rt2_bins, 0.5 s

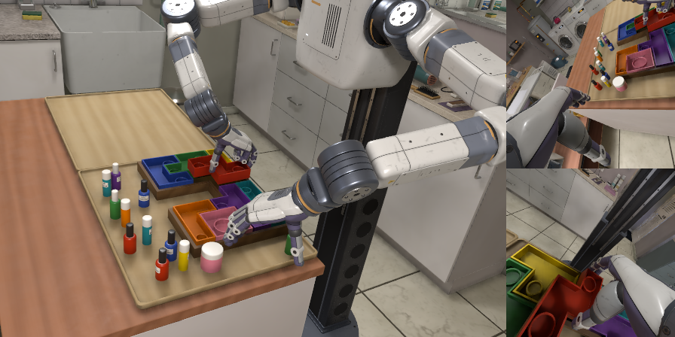R 323 -32 83, -2 -10 -99, -100 -2 2, 89, tips 15 -7 124, 24 97 125, 6 98 125, -10 43 56, -22 42 51. L 479 419 198, 0 0 -100, -57 82 0, 96, tips 15 12 123, 21 -106 124, 4 -106 125, -13 -107 122, -28 -104 102. Base. Camera 854 953 715, -45 -74 -49, -88 46 12

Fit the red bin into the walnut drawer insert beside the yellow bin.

0 128 130 120 128 128 128 57 128 128 128 128 128 128 128 128 128 128 128 128 128 128 128 128 128 128 128 128 128 0 128 128 128 128 128 128 128 128 128 128 128 128 128 128 128 128 128 128
